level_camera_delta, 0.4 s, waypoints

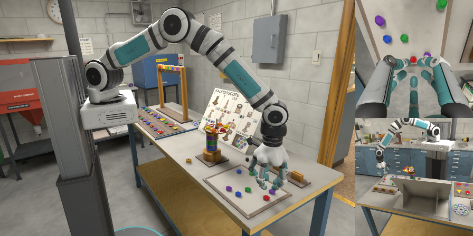R 285 463 622, 0 100 1, 87 1 -49, 36, tips 0 -26 147, 25 -8 146, 15 21 147, -15 21 146, -24 -8 147. Base. Camera 535, -2 32 95, 100 6 0

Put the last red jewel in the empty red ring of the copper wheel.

R499529499500501499495t500501500i500501500m499499500r500499500l501501500
